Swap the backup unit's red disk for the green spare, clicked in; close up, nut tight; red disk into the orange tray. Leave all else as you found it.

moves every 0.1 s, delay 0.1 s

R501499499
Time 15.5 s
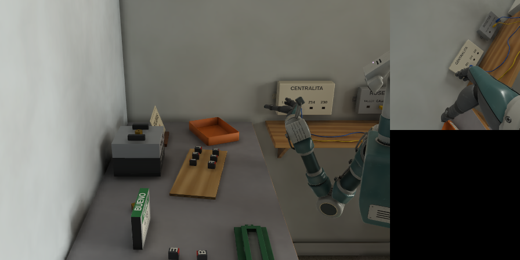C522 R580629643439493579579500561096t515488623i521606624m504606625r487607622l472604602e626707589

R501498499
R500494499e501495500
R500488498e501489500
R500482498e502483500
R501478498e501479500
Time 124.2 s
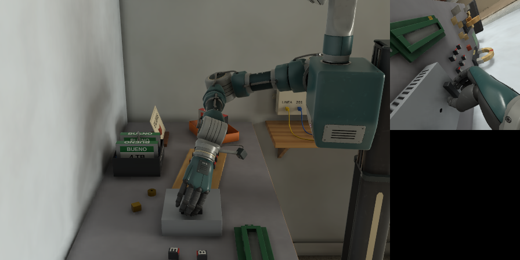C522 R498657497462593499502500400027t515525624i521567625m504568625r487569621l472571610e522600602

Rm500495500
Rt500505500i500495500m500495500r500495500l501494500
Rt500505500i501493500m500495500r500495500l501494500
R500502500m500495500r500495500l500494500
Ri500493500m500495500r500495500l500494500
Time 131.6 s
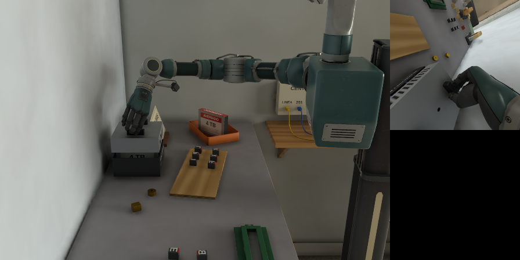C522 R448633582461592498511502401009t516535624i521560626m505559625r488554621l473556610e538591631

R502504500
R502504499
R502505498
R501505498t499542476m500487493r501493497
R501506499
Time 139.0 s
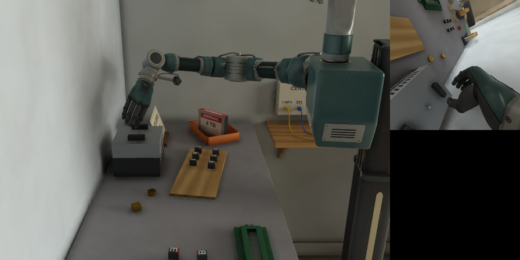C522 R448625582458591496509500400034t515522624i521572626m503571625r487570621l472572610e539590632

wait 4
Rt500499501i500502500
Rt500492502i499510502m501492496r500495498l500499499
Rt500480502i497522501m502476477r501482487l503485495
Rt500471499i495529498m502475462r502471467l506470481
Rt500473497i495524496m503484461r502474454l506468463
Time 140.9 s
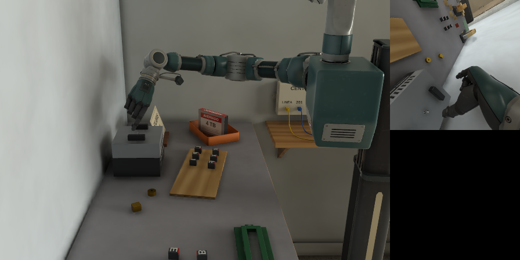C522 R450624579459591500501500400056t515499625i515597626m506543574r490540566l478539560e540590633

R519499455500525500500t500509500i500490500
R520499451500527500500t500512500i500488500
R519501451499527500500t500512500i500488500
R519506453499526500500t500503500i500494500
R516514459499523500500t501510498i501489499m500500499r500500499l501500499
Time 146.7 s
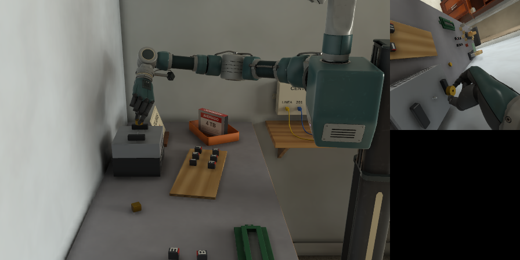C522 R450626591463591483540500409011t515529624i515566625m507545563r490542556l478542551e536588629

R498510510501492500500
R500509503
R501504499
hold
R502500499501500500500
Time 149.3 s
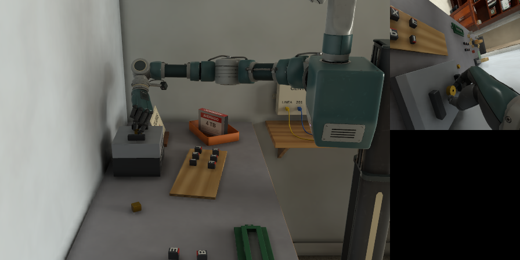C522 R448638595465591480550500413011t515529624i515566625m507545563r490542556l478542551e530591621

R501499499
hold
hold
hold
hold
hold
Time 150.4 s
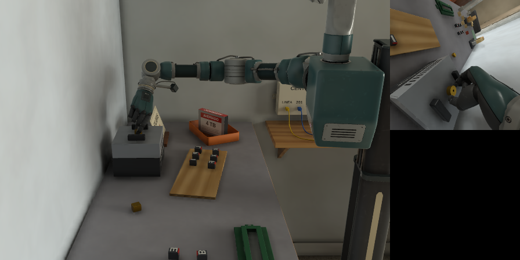C522 R448638595462592497511501401011t514529624i515566625m507545563r490542556l478542551e539593631

R500500497496551491500e512459515
R499500498495547490500
R500500499494544491500i501490498e501463499
R500501499493543493500t503510498
R501500500492542494500t504511498i501491498
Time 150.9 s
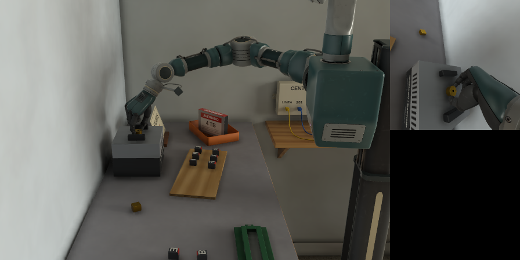C522 R448638595484598514433500426011t513529624i515566625m507545563r490543556l478542551e545575638

R501500500491541495500t505510498
R501501500491541496500
R501501500491542497500
R502501500490544499500
R502501500489545501500
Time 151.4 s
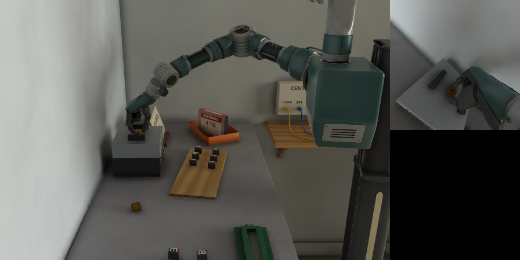C522 R449638596499600504400500490011t514529624i515566625m507545563r490543556l478542551e544565635

R503501499489548503500
R503501499489551504500e488501489
R504501498489554507500
R504501498490557510500e481502481
R504501497492560512500e475506474
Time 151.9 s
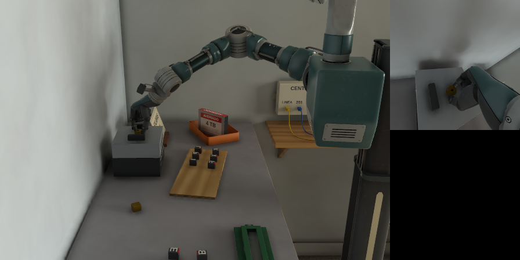C522 R450638596487598488429500571011t514530624i515566625m507545563r490543556l478542551e539565631

R503501495495562514500e470507465
R502501494497562514500e467512458
R501500494500562512500e466517451
R499500494502558507500e469521447
R499500494502547503500e475520451
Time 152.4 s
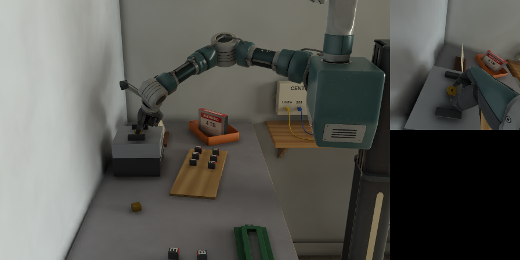C522 R450638594462592511529500596011t513529624i515565625m507545563r490543556l478542551e526569614

R499500496501532501500
R500500498500516501500
hold
hold
Rt504508498i501491498
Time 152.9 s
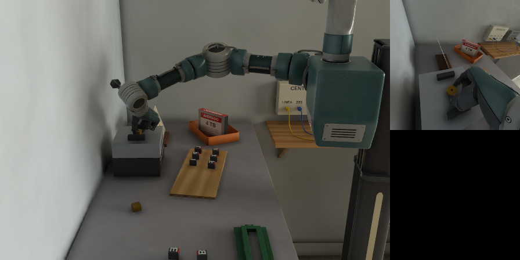C522 R449639594468591525562500578010t514530624i515566625m507545563r490543556l478542551e519575600

R500500500501498500500t502503499i501496499
R501500501501488500500t500499500i500501500
R502499503500475500500t500499500
R502499505499459497500t500498500i500501500e520483541
R501498505499447494500t500498500i500502500e528480548
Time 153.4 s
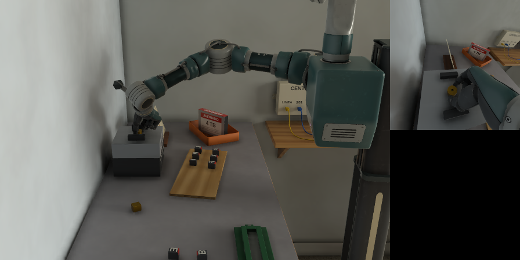C522 R449639594463591517542500591014t514527624i515568625m507545563r490543556l478542551e521573605

R501498504500441490500t499496500i500504500m500500501e531483547
R500498503502439487500t500495500m500499505r500498504l500499501e532487542
R498498502505438486500m500500506r500499504l501498505
R496498500508439487500i500501500m500500506r500498507l500498504
R497498499511441489500m500500506l501499506e519495519
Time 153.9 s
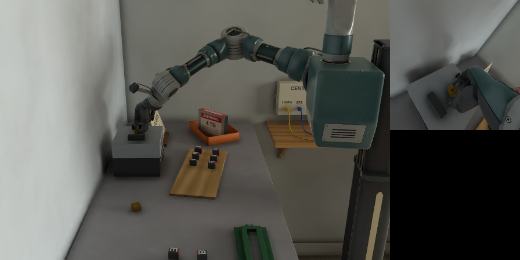C522 R450639595483598488442500582021t514522624i515572625m507544568r490541560l479540554e535566627

R497498498512443492500m500499505r500499505l500499504e514492512
R498497498512447495500r500500502l501499504
R499498498511451498500r500500502l500500502e507500507
R500499498511455499500
R500499498510457501500
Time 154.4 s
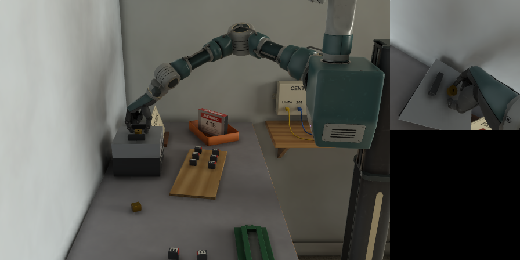C522 R449638595500600502400500501022t514521624i515572625m507543573r490540565l479539559e542563634

R500499498510459503500
R501500498509460504500m500500501
R502500497509460505500
R503500498508460506500e504536508
R503500499508459507500
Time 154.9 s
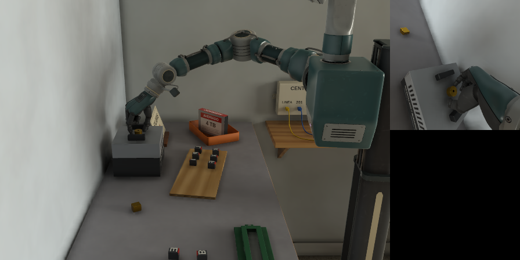C522 R448638595487598514424500435021t514521624i515572625m507543574r490540566l479539559e545570637

R503501500507456508500
R503499499505453510500e497548495
R503500500504451510500e490560485
R503502504502447509500e479550472
R502501503500447507500
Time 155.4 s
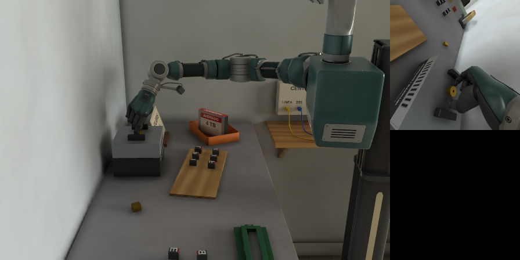C522 R448638595464593502495500400021t514521624i515572625m507543574r490540566l479539559e544592636

R500500500499456504500
R500498499500468502500
R501498498501483500500
hold
hold
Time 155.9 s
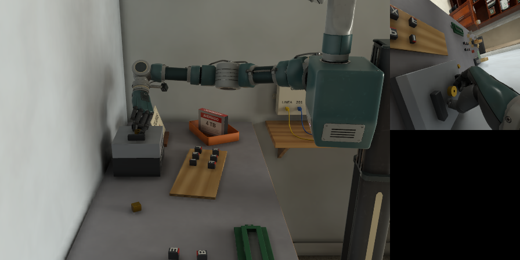C522 R448639595465591479550499413021t514521624i515572625m507543574r490540566l479539559e531595621

hold
R501498499t500503500i500497500
R501497499501501500500t500509500i500491500
Rt501502500i501498500
R501499500501504501500t501506499i501494499m500500498r500500499l500500499
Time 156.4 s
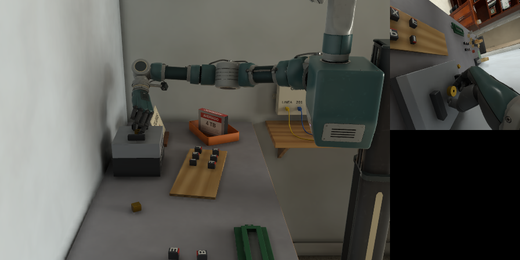C522 R448638595465592480549500413015t515526624i515568626m507543574r490540566l479539559e531594621

R501500499500512501500t501508498i501491497m500500497r500500497l501500497
R502500498500523500500t501510498i501489497m500500497
R502499498500537497500m500500497r500500497
R501499498501547495500i501490498m500500497r500500497l500500498e530503530
R500498497499551493500t502508498m500500497l500500498
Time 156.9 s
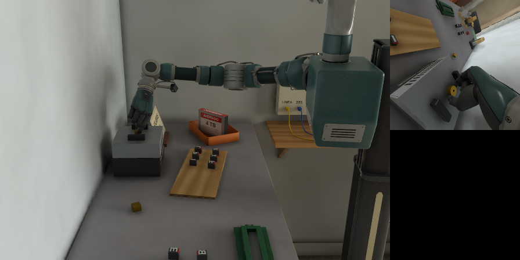C522 R448638595462593496512501401011t514529624i515567625m507543570r490540562l479539556e539598630

R500498498497551491500m500500497r500500497l500500498
R499499498495550490500m500500497r500500497l500501498
R499499499494550491500
R499499500492550492500m500500497r500501498l500501498
R500499501491550494500
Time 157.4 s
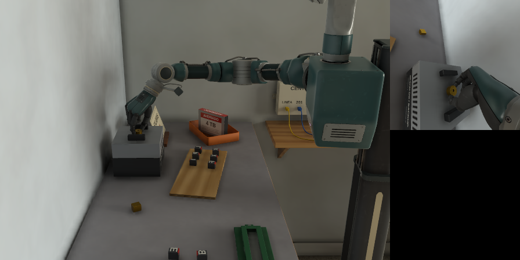C522 R448638595485598515431500428011t515529623i515567625m507543566r491540559l479540553e546595638

R500499501489551495500
R501499501488552497500m500501498r499501498l500501499
R502499501487554499500t501505499i502491498
R502499501487555502500t500504499i501493498r499501499l500501499
R503500500487558505500t500505499i501492498m500501500r500502499
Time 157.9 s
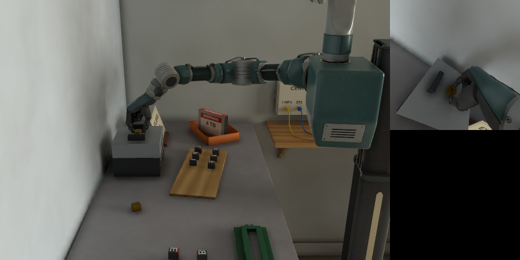C522 R449638596499600499401499511011t515529623i516566625m507544563r490542556l478542552e546595637

R504500499487560507500t501507499i501491498e486509485
R504500498488561510500t501508498
R504500497491561512500t501510498i501490498
R504501496494561514500
R503501495497560514500t503511498e472512460
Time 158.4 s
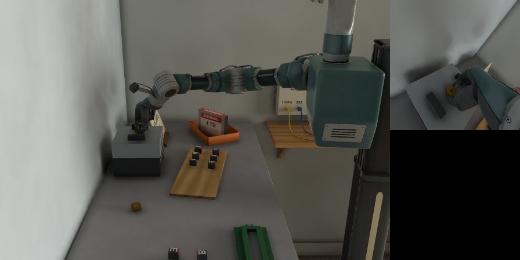C522 R450638595475596491461499592011t514528624i516564625m507545563r490543556l478542551e539601629

R502501495499552511500t504512497e473507459
R501501494501544507500e471483464
R500501495501540504500e472461469
R499500497501537503500e473453468
R498499498500531501500e478463466
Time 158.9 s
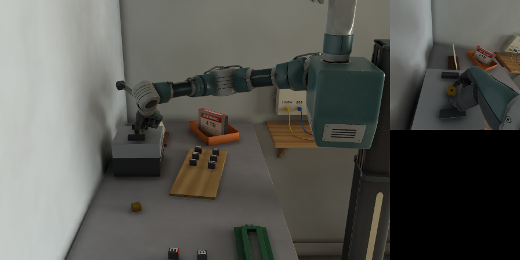C522 R450638594464591518543499590011t514529624i515565625m507545563r490543556l478542551e525597610

R499499499499519500500
R500499500499508500500
hold
hold
R501499499500500500500
hold
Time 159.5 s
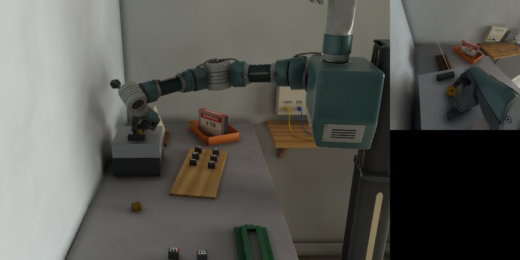C522 R450638594468591527563499578011t513529624i515565625m507545563r490543556l478542551e520588601

hold
hold
R501499499
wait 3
Rt504511498
R501499500t502505499i500496499
R500499501500498500500t500499500i500501500
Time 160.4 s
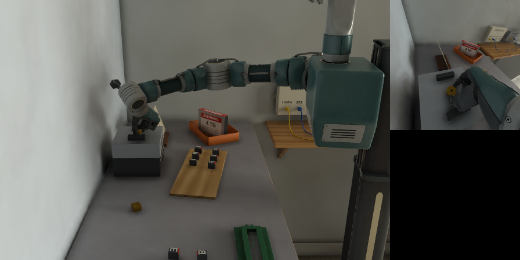C522 R450638594468591527563499578011t514529624i515565625m507545563r490543556l478542551e520588601

R500499502500488500500
R501499503500475500500t500499500i500502500e512494529
R502499505499459498500t500498500i500502500
R502499505498447494500t501497500i500503500e528484552
R501499504500440489500t501495500i500505500m500499504r500499502l500500502e532485549
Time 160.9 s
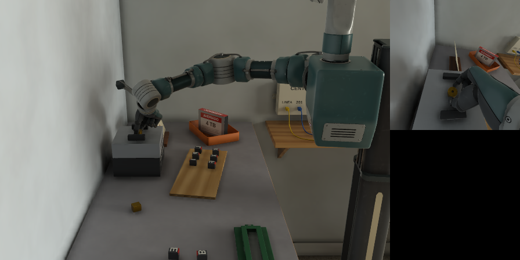C522 R449638595462592510525499597017t513525624i515568625m507545563r490543556l478542551e524586613

R499499502502439486500t501496500m500498507r500498506l501498505e532487542
R497498500505439486500t501497500m499498508r500498504l500499503
R497500499508439486500t501500500m499500506r500499507l501498505
R497497499510440489500m499500504r500499505l500499504
R497498498511442492500m500500502r500499505
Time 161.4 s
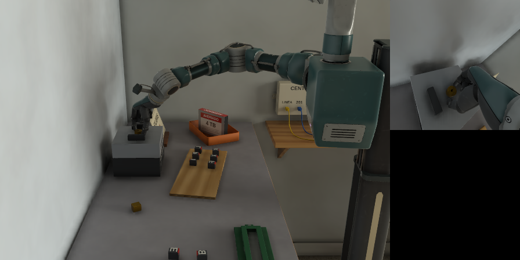C522 R449638595489599490426499568022t515521624i515573625m506543572r490541562l478540556e539580633

R498498497511446495500m500500502r500500502
R499499497512449497500r500500501l501500501
R499499497512452499500
R500499497511454502500
R501499498510455503500
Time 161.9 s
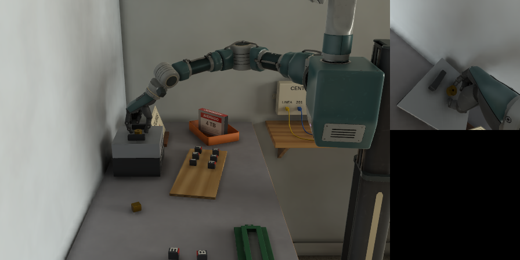C522 R449638595499600507402500482021t515521624i515573625m506543574r490540566l479539559e545579638

R502499498510456504500
R503500498509456506500e500498501
R503500498508456507500
R502499499507455509500e499523498
R503501499506454509500e498542494
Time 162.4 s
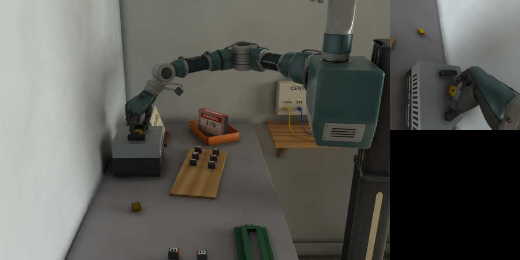C522 R449638595480597514442500418021t515521624i515573625m506543574r490540566l479539559e546580639

R503501501505452510500e492545487
R503500502502449509500e481536476
R502501502500447508500
R501499501500453505500
R500498500501463502500
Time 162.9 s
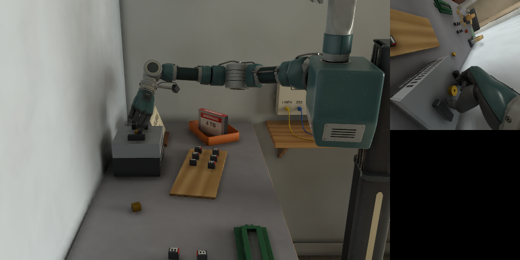C522 R449639595461592489526500403021t515521624i515573625m506543574r490540566l479539559e540598631

R500497499501478500500
hold
hold
R502499500
hold
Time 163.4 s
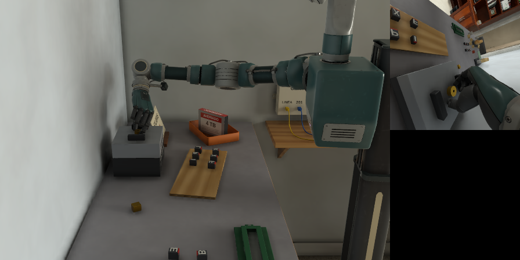C522 R449638595465591480550500414021t515521624i515573625m506543574r490540566l479539559e530594621

Rt500502500i500498500
Rt500508500i500492500
R501500498500501500500t500502500i500496500
R502500498500502500500t500505499i500494499m500500499r500500499l500500499
R502500499500504500500t500502500i500499500m500501501r499500500l500500501
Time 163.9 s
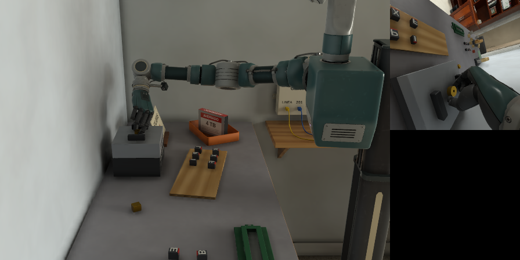C522 R448638595465591480549500413015t515526624i515568626m506543574r490540566l479539559e531594621

R502499499500511500500t500503500
R502499498500521500500t500499500i500498500m500500501l500500501
R502499497501535498500t501504499i501493498m500500499r500500499l500500499
R501499496501546496500t501508498i501489497m500500497r501500497l500500497e531505530
R500498496499551493500t501509498i502489497m500500497l501500497e526498525
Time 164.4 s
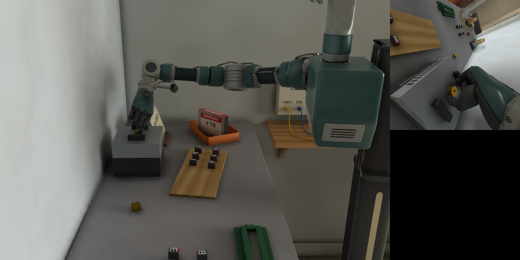C522 R449638595462593496514501401012t515528624i515567625m506543574r490540566l479539559e539598629

R499498497497551491500t501509498i501489497m500500497r500500497
R498498498496550490500m500500497r500500497l501501498
R498498500494549491500m500500497l501500498
R498499500492549492500m500500497r500500497l500500498
R499499501491550494500m500500497r500500497l500500498
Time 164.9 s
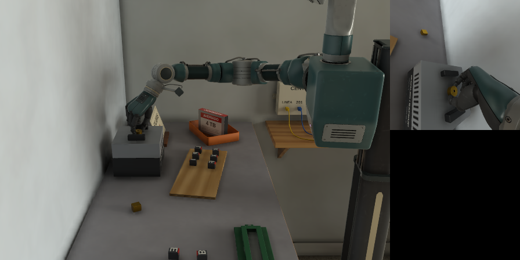C522 R449638595485598514432500426011t515529624i515566625m506544569r490540561l479540555e546596638

R499499502490551495500
R500499502488552497500m500500497r500501497l500501498
R501499503487554499500
R502499503487556501500
R503500502487558504500t499508498m500501498r499501499l500501498
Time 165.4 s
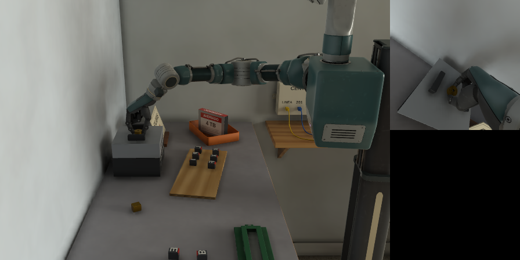C522 R449638595499600500400499509011t517529624i515566625m506544565r490541557l479541552e546596637

R504500501487560507500
R505500500488561510500
R505500498491561512500r500502499e479513474
R505500497494562514500e475512467
R504501495497560514500e472512460
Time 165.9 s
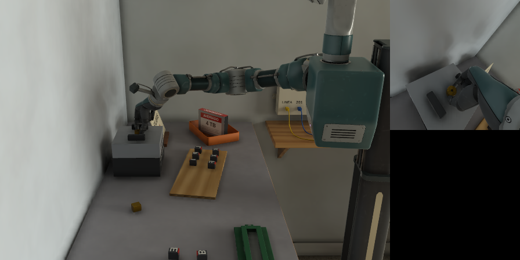C522 R450638595476597490460499591012t514528624i515564624m506545563r490542556l478541551e539602629

R502501494499552511500t502511497i501493498e472510457
R501501494500544507500e472487464
R500501495501539504500e471460470
R499500497501536503500e472450470
R499500498500533501500e477460466
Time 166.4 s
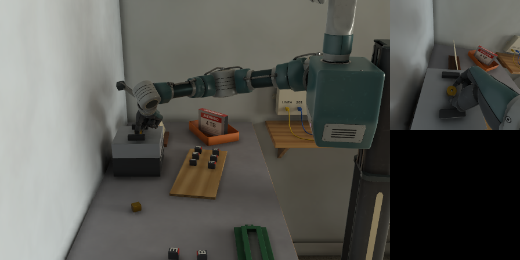C522 R450639594463591517541499591011t513529623i515565624m506545563r490543556l478541551e526599611

R499499499500522500500t504509498
hold
R500499500499502500500
hold
hold
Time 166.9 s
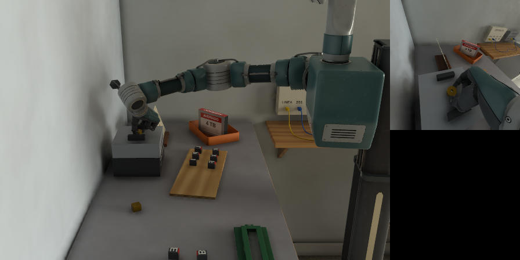C522 R449639594469591527563499577011t513528624i515565624m506545563r490543556l478541551e520589601

R501499499500500500500
hold
hold
Rt505510498
R501499499500500500500
hold
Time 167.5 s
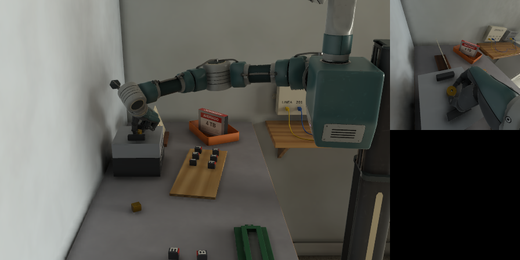C522 R450639594469591527563499577011t514528624i515565624m506545563r490543556l478541551e519589601

hold
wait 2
R500499501t502506499i501496500
R500499501499497501500t500501500i500499500
R500499502499487501500t500499500i500501500
R501499503500475500500t501498500i500501500e513493530
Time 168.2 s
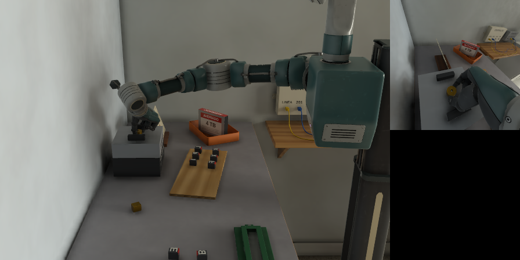C522 R450639594468591526562499578012t514528624i515565625m506545563r490543556l478541551e520589602

R501499504499459497500t501498500i500502500
R501499504499446493500t501498500i500503500e528486551
R500499504500440489500t500498500e531486549
R499498502502439487500i500501500e530486541
R498498500504439486500
